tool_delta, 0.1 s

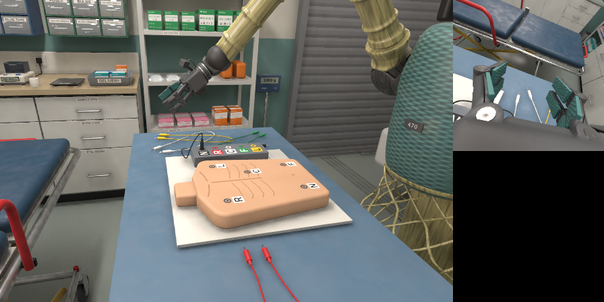R -191 251 965, -74 62 -27, -34 0 94, 86. Base. Camera 435, 1 40 92, 100 -3 0

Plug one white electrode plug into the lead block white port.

R495499502500502500494
